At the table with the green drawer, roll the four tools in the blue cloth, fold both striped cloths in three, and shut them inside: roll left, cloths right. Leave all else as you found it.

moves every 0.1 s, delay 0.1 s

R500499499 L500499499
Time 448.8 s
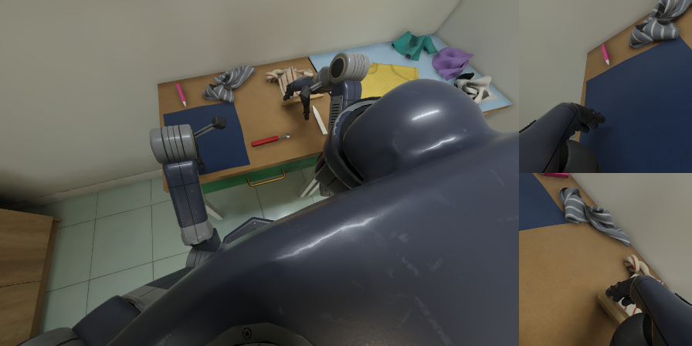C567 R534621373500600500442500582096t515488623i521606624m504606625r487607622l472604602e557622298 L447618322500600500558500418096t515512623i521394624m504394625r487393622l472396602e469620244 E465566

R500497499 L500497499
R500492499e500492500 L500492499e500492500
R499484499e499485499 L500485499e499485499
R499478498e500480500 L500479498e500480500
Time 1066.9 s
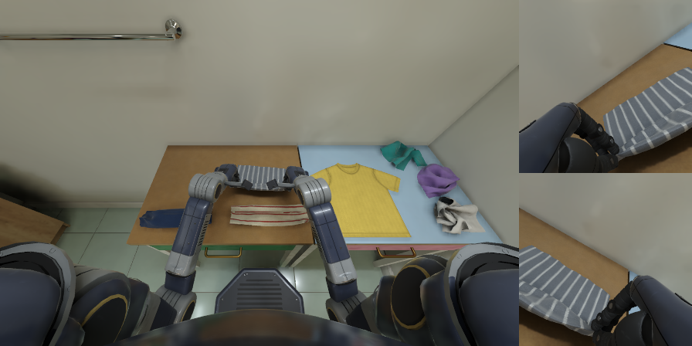C554 R526645338487598512508489599000t515536625i524545624m507548625r490543556l478542551e555634242 L476646341511599511494512401000t515461625i524450626m506450627r490457556l478458551e447634245 E500554

R500487508497497500500 L500487504497499501500
R500487507497497500500 L500487504497499501500
R500486507496498500500 L500486504497498500500
R500486507496498500500 L500486504497498500500
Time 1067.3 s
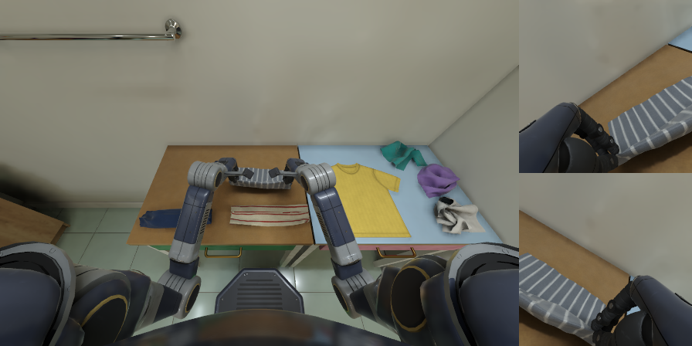C554 R526638342486599507504494600000t515536625i524545624m507548625r490543556l478542551e561632254 L476639344510599505497506400000t515461625i524450626m506450627r490457556l478458551e448633253 E500554

R500487507497498500500 L500487504497499500500
R500488506498498500500 L500488504497499500500
R500491504498498500500 L499491503498499500500
R500494502 L500494501499499500500
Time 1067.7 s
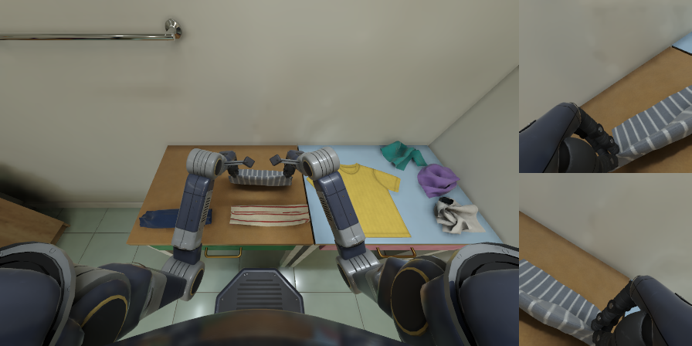C554 R526632345486599501501499600000t515536625i524545624m507548625r490543556l478542551e565629265 L476634346510599501499501400000t516461625i524450626m506450627r490457556l478458551e449632262 E500554

hold
hold
hold
hold
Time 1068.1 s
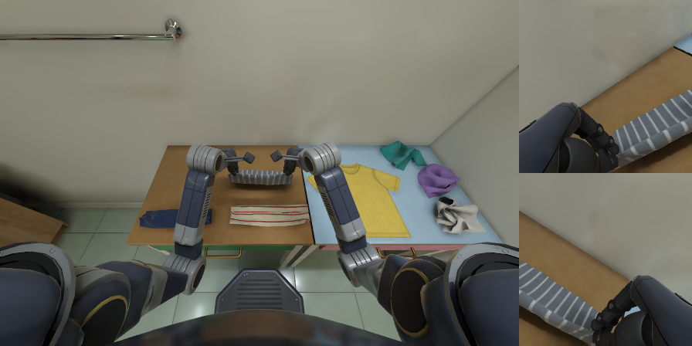C554 R526631346486599500500500600000t515536625i524545624m507548625r490543556l478542551e566628267 L476632346510599500500500400000t516461625i524450626m506450627r490457556l478458551e450631264 E500554

hold
hold
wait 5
R500500498 L499499497
R500500496 L499500495
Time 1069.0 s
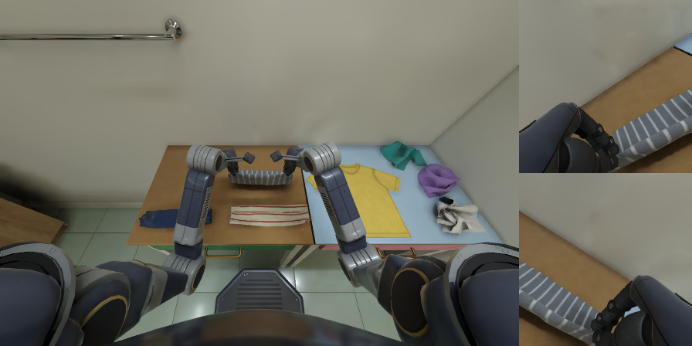C554 R526631346486599500500500600000t515536625i524545624m507548625r490543556l478542551e566628267 L476632346510599500500500400000t516461625i524450626m506450627r490457556l478458551e450631264 E500554

R500500492 L500500491
R500500488 L500500487
R500500487 L500501485
R500500486 L500501485
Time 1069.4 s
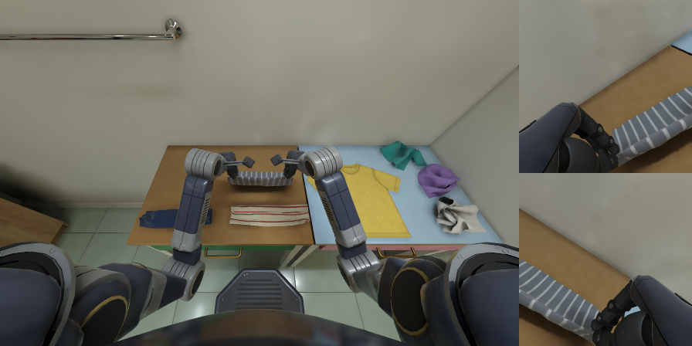C555 R526631342486599500500500600000t515536625i524545624m507548625r490543556l478542551e565630264 L476633342510599500500500400000t516461625i524450626m506450627r490457556l478458551e449632261 E500554

R500501487 L500501486
R500501488 L500501487
R500501491 L500500490
R500501494 L500500493
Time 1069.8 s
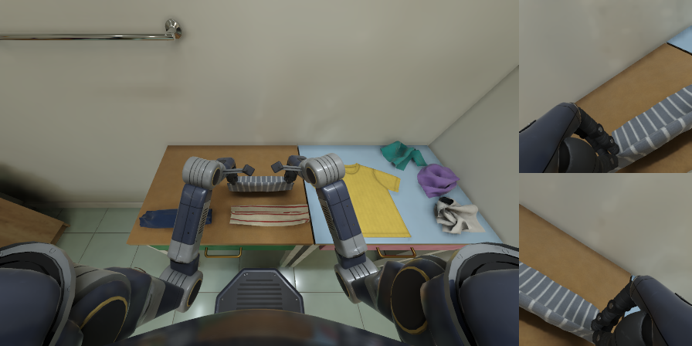C554 R526632337486599500500500600000t515536625i524545624m507548625r490543556l478542551e563631259 L476633336510599500500500400000t516461625i524450626m506450627r490457556l478458551e449633255 E500554

hold
hold
hold
hold
hold
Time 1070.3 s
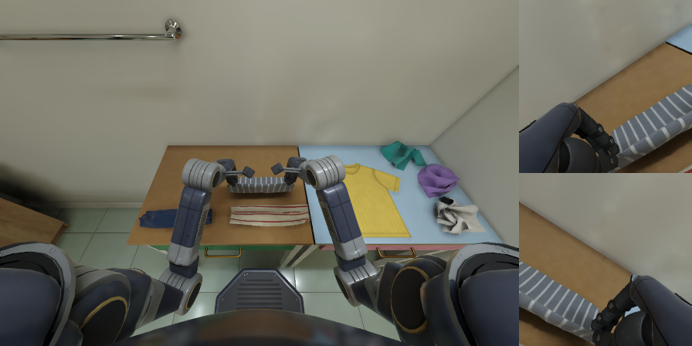C554 R526632337486599500500500600000t515536625i524545624m507548625r490543556l478542551e563632258 L476633335510599500500500400000t516461625i524450626m506450627r490457556l478458551e448633254 E500554

R500501500 L500500500499500500500
R500503501499500500500 L500502502
R500505504498500500500 L500505506499500500500
R500507506497500500500 L500506508498500500500
R499509508497499500500 L499507510497501500500
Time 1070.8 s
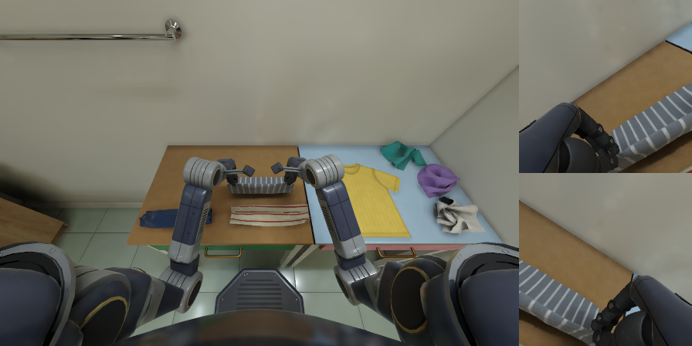C554 R527634338486599498500502600000t515536625i524545624m507548625r490543556l478542551e563631259 L476635337510599499500498400000t516461625i524450626m506450627r490457556l478458551e449633255 E500554

R499509510496499500500 L499508510496501500500
R500507510495499500500e509494516 L500507510496500500500
R501506511495499500500 L500507511495500500500
R501507511495500500500 L500507512494501500500
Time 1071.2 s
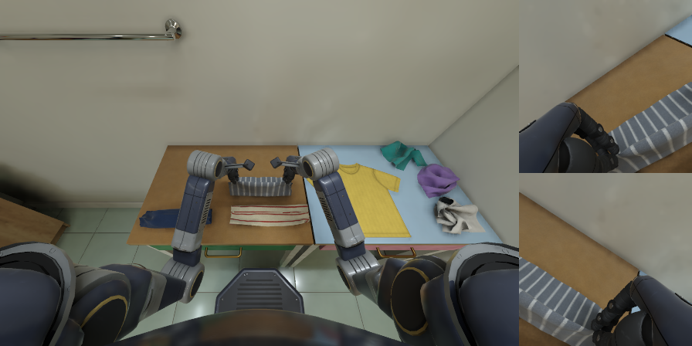C554 R526638342486599492499508600000t515536625i524545624m507548625r490543556l478542551e566630264 L476638341510599493499493400000t516461625i524450626m506450627r490457556l478458551e449632260 E500554

R499507511494500500500 L500507511494501500500
R499506511494499500500 L499506511494500500500
R500506511494499500500 L500506511494500500500
R500506511494499500500 L500506511494501500500
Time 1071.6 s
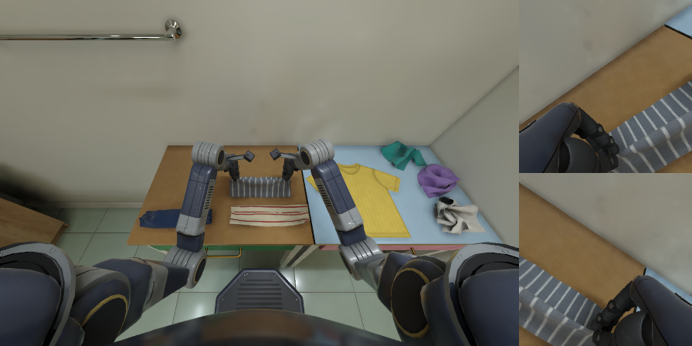C554 R526641347487598482498518598000t515536625i524545624m507548625r490543556l478542551e568626272 L476641346510598483498483402000t516461625i524450626m506450627r490457556l478458551e450630268 E500554

R500506511494499501500 L500506511494501500500
R500507511495499501500 L500507511494501500500
R500508511495499500500 L500508511495500500500
R500508510495499500500 L499508511495500500500
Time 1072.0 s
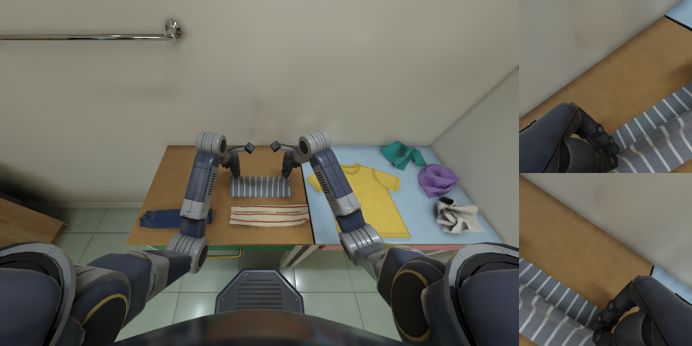C555 R526644352486595473496527596000t515536625i524545624m507548625r490543556l478542551e568623279 L476645351510596473497473404000t516461625i524450626m506450627r490457556l478458551e451627275 E500554

R500508509495500500500 L499508510495501500500
R499509509495500500500 L500509509495501500500
R500509508495499500500 L500510508495500500500
R500509507495499500500 L500510508495500500500
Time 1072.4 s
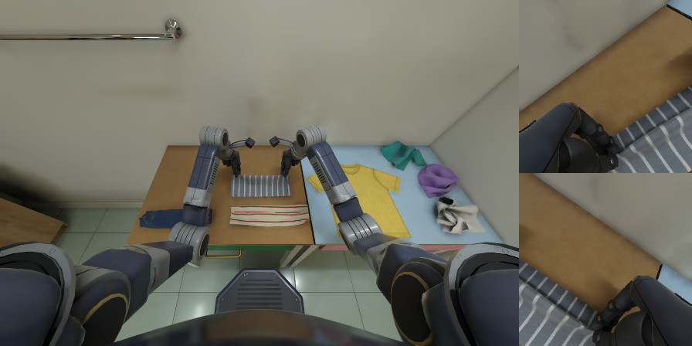C555 R526648356487593465495535594000t515536625i524545624m507548625r490543556l478542551e568620284 L476649356509593465496465406000t516461625i524450626m506450627r490457556l478458551e452624281 E500554

R500510507496500500500 L500510507496500500500
R500511507496500500500 L499510507496500500500
R499511507496499500500 L499511507496501500500
R500511506496499500500 L500511506496501500500
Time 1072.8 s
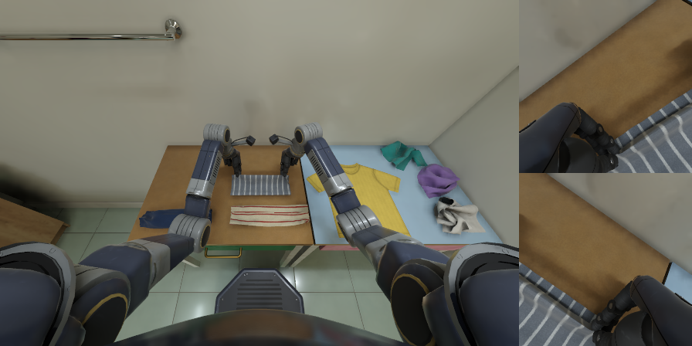C555 R526653359487590457494542590000t515536625i524545624m507548625r490543556l478542551e567617289 L476654359509590457496458410000t516461625i524450626m506450627r490457556l478458551e452621286 E500554

R500511505497500500500 L500511505496500500500
R500510504497500500500 L500511504497500500500
R500510503497500500500 L500510503498500500500
R500508502 L500508502498500500500
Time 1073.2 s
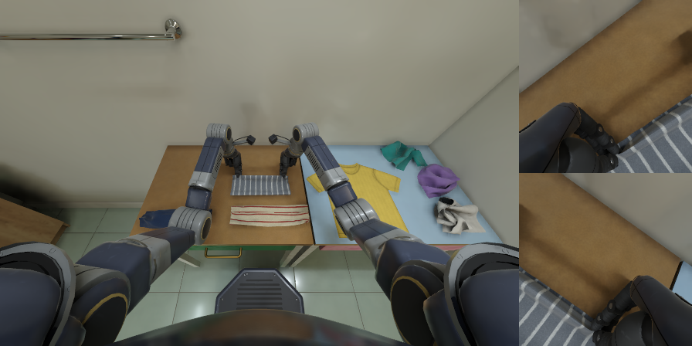C555 R526658362487587452493548588000t515536625i524545624m507548625r490543556l478542551e565614292 L476659362509587452495452412000t516461625i524450626m506450627r490457556l478458551e453618289 E500554

R500504501499499500500 L500504501
R500501500 L500501500
hold
hold
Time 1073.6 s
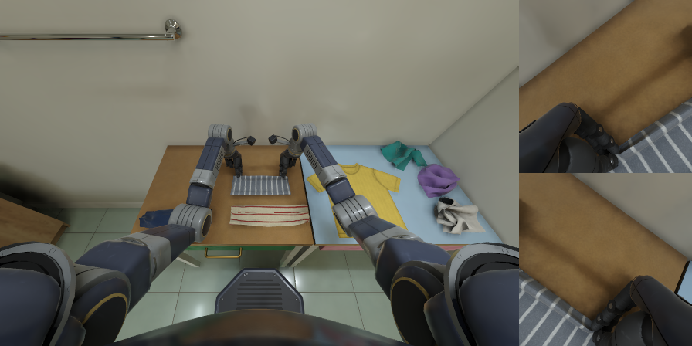C555 R526661363488585450493550586000t515536625i524545624m507548625r490543556l478542551e564613294 L476661363509586450495450413000t516461625i524450626m506450627r490457556l478458551e453617291 E500554

hold
Ri498497499m499496498
Rt501507497i499502500m499501499r500499502l500499501 Lt500492497i499500499m500502497r500501502l500501501
Rt500498499i501512502m500511500r500497506l501498505 Lt500503499i501488502m500491499r500503504l501501502
Rt500492500i501518502m500517501r500498509l500499506 Lt499511499i501485500m500485499r500502506l501502507
Rt500490501i501520501m500516501r500499507l501498507 Lt499513500i500486500m500485500
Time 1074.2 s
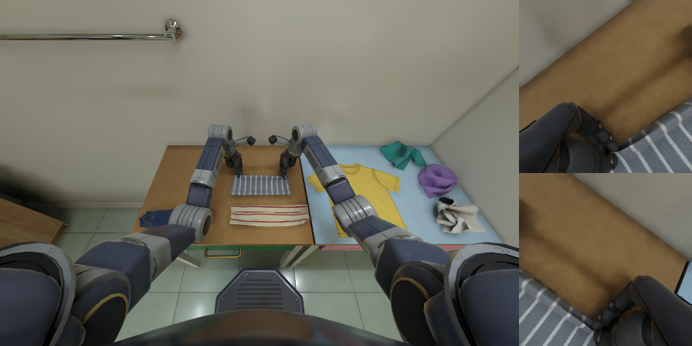C555 R526661363488586450493550586001t515536624i523550626m506554624r490541560l478540554e564613294 L476661363509586450495450413002t516461624i524443627m506446625r490459559l478459553e453617291 E500554

Ri499510499r500500504 Li499493499r500500503
Rt500497500i500506499 Lm500497500r500500502l500501502
Rr500500501 Lt500501500r500500502l500500502
Lr500500502
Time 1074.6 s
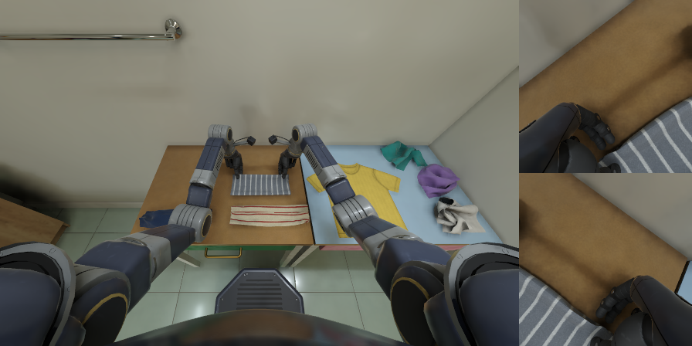C555 R526661363488586450493550586023t515527625i523565626m506566625r490541565l479539559e564613294 L476661363509586450495450413024t515473624i524434626m507433625r490459563l479461558e453617291 E500554

Lr500500502l500500501
R500500500
L500499500
R500499501 L500499501
R500499501 L500499502
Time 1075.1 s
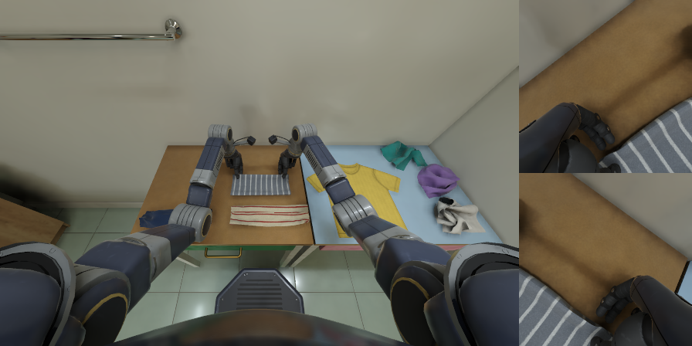C555 R526661363488586450493550586024t515527624i524567626m506567625r490541566l479539559e564613294 L476661363509586450495450413024t515473624i524434626m506434625r490459566l478461560e453617291 E500554

R500499501 L499499501
L499498500
R499498500
hold
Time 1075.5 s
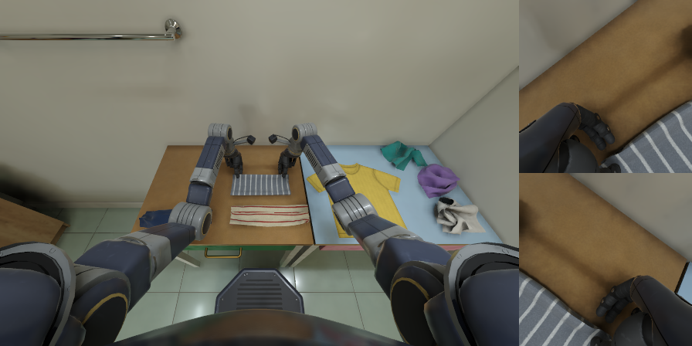C555 R526661364488586450493550586024t515527624i524567626m506567625r490541566l479539559e564612294 L476661364509586450495450413024t515473624i524434626m506434625r490459566l478461560e453616292 E500554

R500499499
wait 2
R500496500 L500497500
R500493501502501499500 L500493501501500500500
R500487502503501499500 L500487502503500500500
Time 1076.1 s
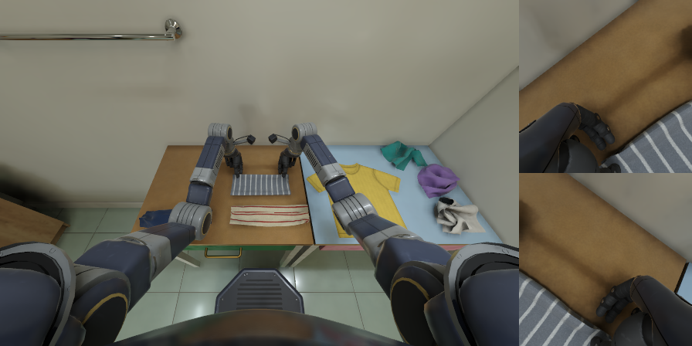C555 R526660364488586450493550586024t515527624i524567626m506567625r490541566l479539559e564612295 L476661364509586450495450413024t515473624i524434626m506434625r490459566l478461560e453616292 E500554

R501483502503500500500 L499482503504500500500
R503479502505500499500 L497480501504500500500
R504478500506501498500 L496478500505499501500
R504479498505501498500e508499499 L496479498505499501500
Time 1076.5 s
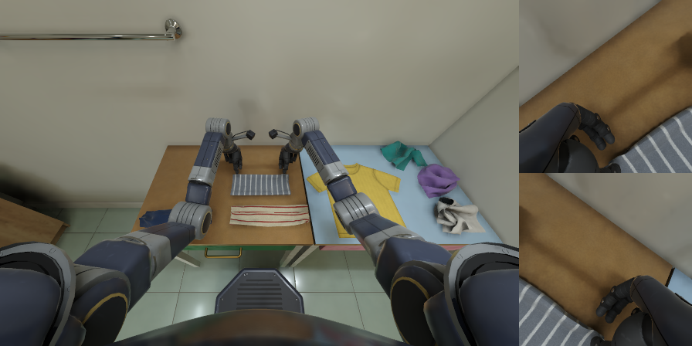C555 R527653366488589455494544589024t515527624i524567626m506567625r490541566l479539559e565612295 L476654366509589455495455411024t515473624i524434626m506434625r490459566l478461560e453616292 E500554

R503481497504500499500 L496481498505500501500
R503486498503500499500 L497486498504500501500
R501491499502500499500 L498491499
L499496499
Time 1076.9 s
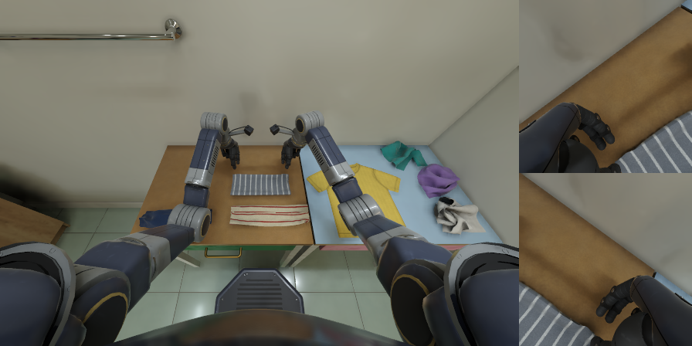C555 R529645366490592461496538592024t515527624i524567626m506567625r490541566l479539559e568612294 L474646366508592462497462408024t515473624i524434626m506434625r490459566l478461560e452617291 E500554

hold
hold
B497501500
B489506500
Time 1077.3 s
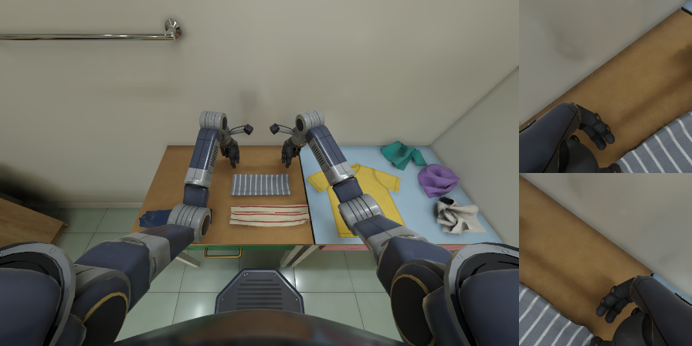C555 R529645366491592462496538593024t515527624i524567626m506567625r490541566l479539559e568612294 L474645366508592462497462408024t515473624i524434626m506434625r490459566l478461560e452617291 E500554

R500498497 B477512500
B465518500
B456522500
B450525500
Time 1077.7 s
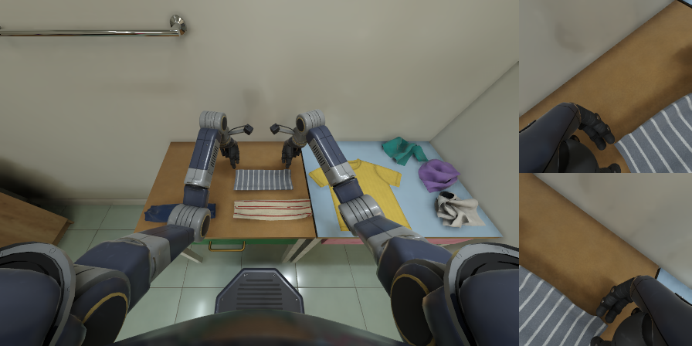C555 R526645363490592462496538592024t515527624i524567626m506567625r490541566l479539559e565612290 L471645363508592461497462408024t515473624i524434626m506434625r490459566l478461560e449617287 E500554

B448527500
L500500501 B448527499
B451525499
B457522500
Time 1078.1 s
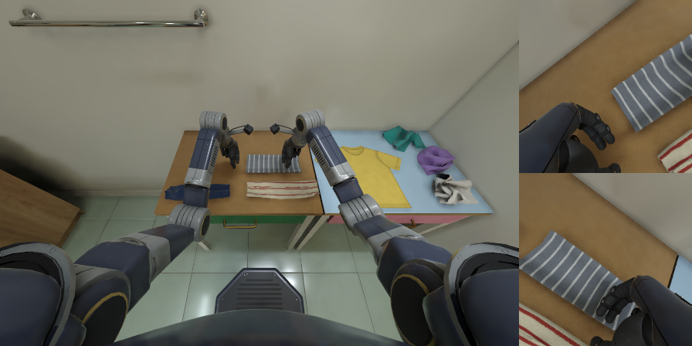C555 R531643361491592462496538593024t515527624i524567626m506567625r490541566l479539559e571610289 L476643361508592462497462408024t515473624i524434626m506434625r490459566l478461560e455615286 E500554

B466517500
B476512500
L502501501500500500500 B488506500
hold
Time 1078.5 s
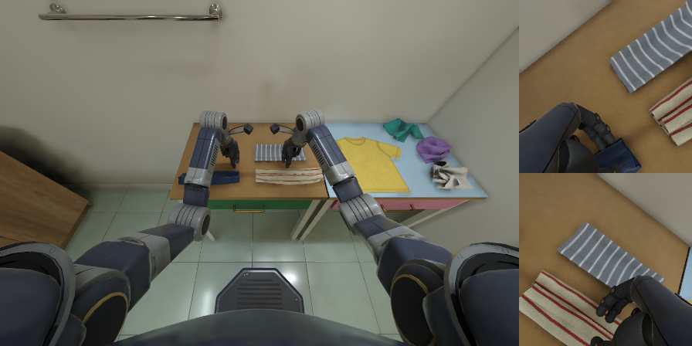C554 R524642366491592462496537593024t515527624i524567626m506567625r490541566l479539559e564610295 L469642366508592462497462407024t515473624i524434626m506434625r490459566l478461560e449615292 E500554

hold
hold
hold
hold
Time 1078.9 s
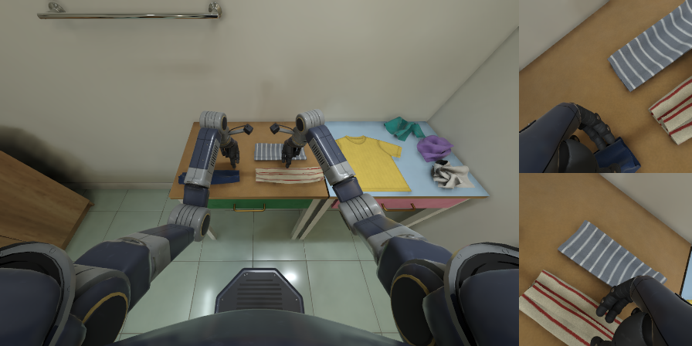C555 R527644368491592462495538592024t515527624i524567626m506567625r490541566l479539559e567611296 L472644367509592462498462408024t515473624i524434626m506434625r490459566l478461560e452616291 E500554

hold
R500500500
hold
hold
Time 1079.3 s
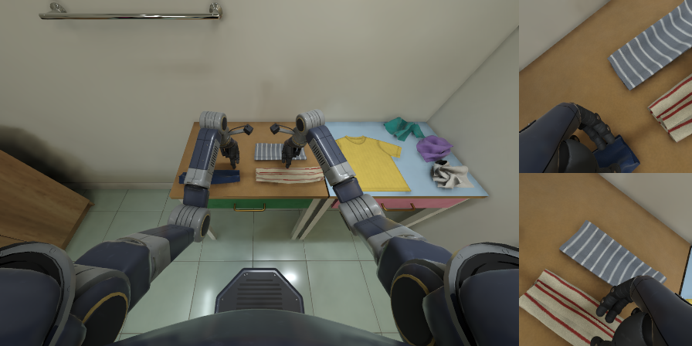C554 R525642366491592462496538593024t515527624i524567626m506567625r490541566l479539559e564610295 L469643366508592462497462407024t515473624i524434626m506434625r490459566l478461560e448615291 E500554

L500499498m500499500
L500499494502500499500t500503500i500497500m500497500
L500500490505499499500
L500500483509498498500
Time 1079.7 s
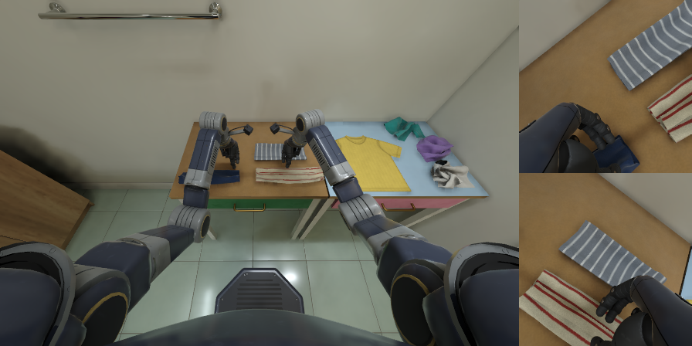C554 R525642366491592462496538593024t515527624i524567626m506567625r490541566l479539559e564610294 L470643365509593463497463407026t515473624i524433626m507432625r490459566l478461560e448616289 E500554

L500500477512498497500
L500500472514498496500
L501500471515498496500
L501501471515498496500
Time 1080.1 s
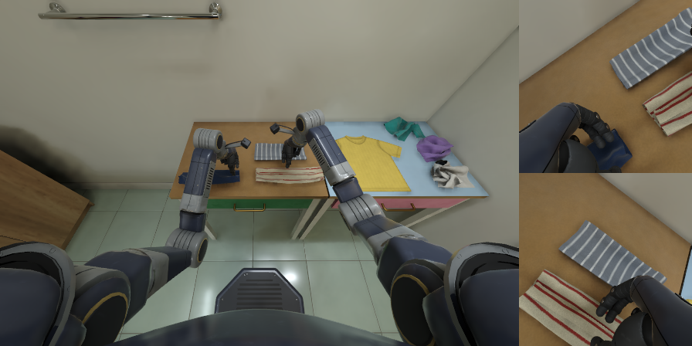C554 R525642366491592462496538592024t515527624i524567626m506567625r490541566l479539559e564610294 L470643356514597480499480402030t515476624i524431626m507431625r490459566l478461560e447625274 E500554

L501502470515498496500
L501504470515498496500
L501506470515497496500
L502511469515496495500
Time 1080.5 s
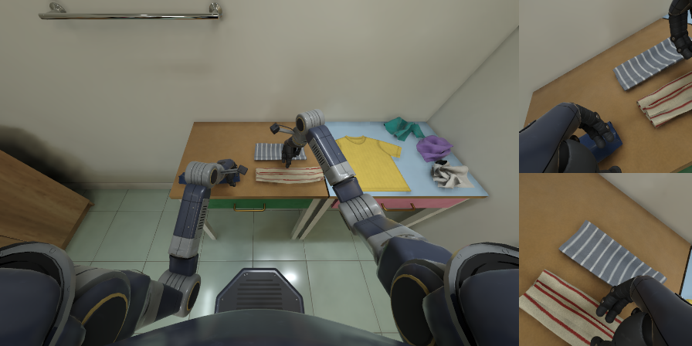C554 R525642366491592462496538592024t515527624i524567626m506567625r490541566l479539559e564610295 L470644345520598504502504400030t515476624i524431626m507431625r490459566l478461560e444631249 E500554

L502515469515496495500
L502517469515496495500
L502518470514496495500
L502521474513496495500
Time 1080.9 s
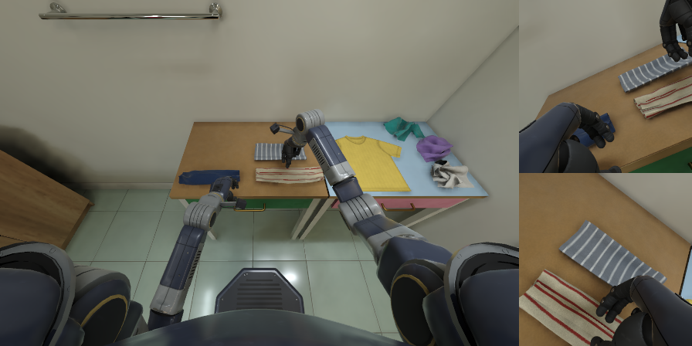C554 R525642367491592462496538592024t515527624i524567626m506567625r490541566l479539559e564610295 L471650332525593528509527404030t515476624i524431626m507431625r490459566l478461560e439627219 E500554

L504525479513497495500
L506528486511497496500
L506531492510497497500
L506531495509497497500
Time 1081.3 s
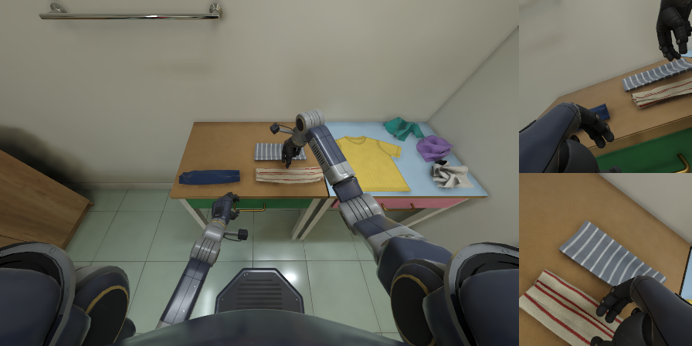C554 R525642367491592462496538592024t515527624i524567626m506567625r490541566l479539559e564610295 L473660324529584546516543411030t515476624i524431626m507431625r490459566l478461560e445618202 E500554

L506529496507498497500
L504521498506498498500
L502512499
L500506499
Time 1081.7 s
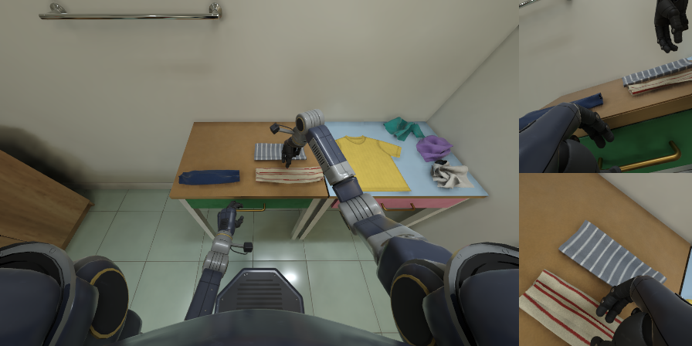C554 R525642367491592462496538593024t515527624i524567626m506567625r490541566l479539559e564610295 L476673323530577556521552417030t515476624i524431626m507431625r490459566l478461560e459616202 E500554

L499501499501500500500
hold
hold
L500500499
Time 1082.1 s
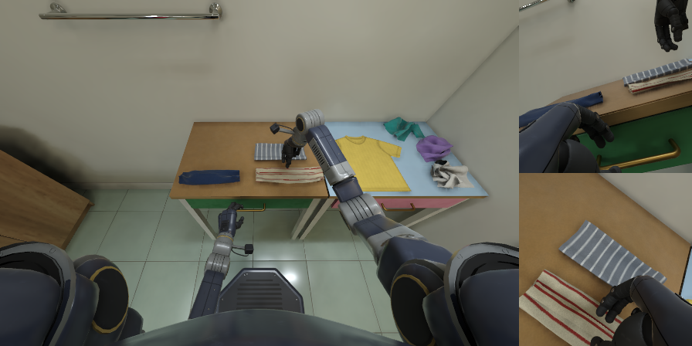C554 R525642367491592462496538593024t515527624i524567626m506567625r490541566l479539559e564610295 L476674323530576558522553418030t515476624i524431626m507431625r490459566l478461560e461617203 E500554

hold
L500501500t500498500i500502500m500501500
L501502501
L502505503m500501500
L502509506
L503512507
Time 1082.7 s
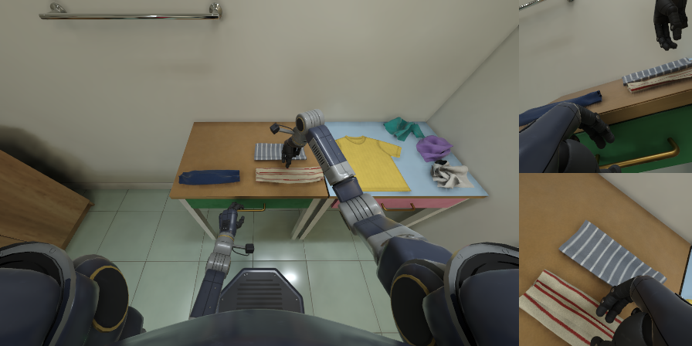C554 R525642367491592462496538593024t515527624i524567626m506567625r490541566l479539559e564610295 L476676324530576558522553418027t515474624i524432626m506432625r490459566l478461560e461617204 E500554

L504512507e498508512
L504512508e496508513
L505513508e500507514
L504512508e501507514
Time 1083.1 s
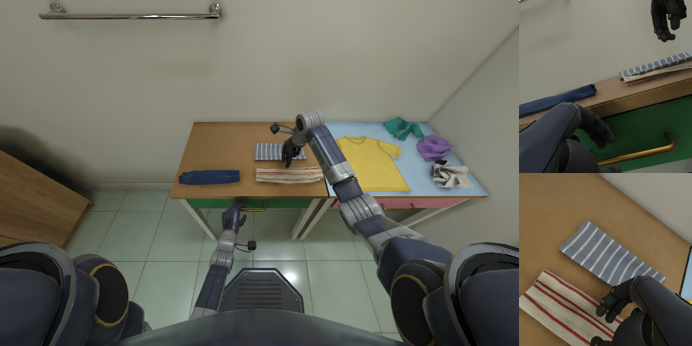C554 R525642367491592462496538593024t515527624i524567626m506567625r490541566l479539559e564609295 L478681327530576558522553418027t515474624i524432626m506432625r490459566l478461560e461620209 E500554

L504511508
L504509506
L502506504
L501503502
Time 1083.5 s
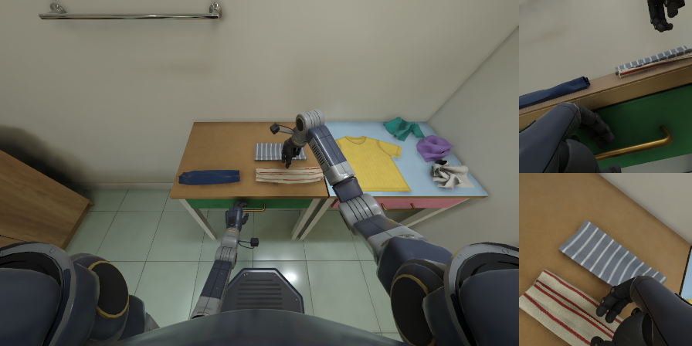C554 R525643367491592462496538592024t515527624i524567626m506567625r490541566l479539559e564610295 L480686331530576558522553418027t515474624i524432626m506432625r490459566l478461560e462623215 E500554

hold
hold
hold
Lt500495500i500506500m500504501
hold
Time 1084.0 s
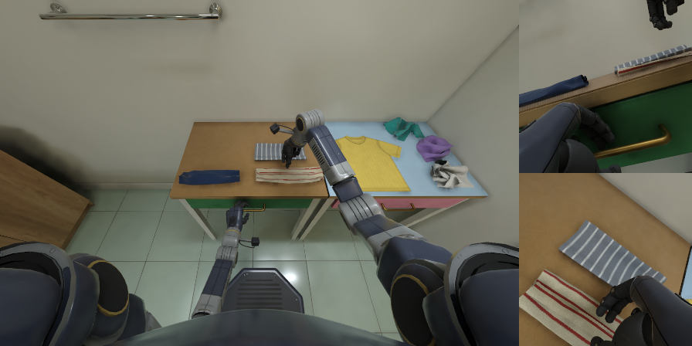C554 R525643367491592462496538593024t515527624i524567626m506567625r490541566l479539559e564610295 L480687332530576558522554418026t515474624i524433626m506434625r490459566l478461560e462623216 E500554

Lt500495500i500506500m500505500
Lt500496500i500506500m500506500
Lt500496500i500506500m500506500
Lt500496500i500507500m500506500
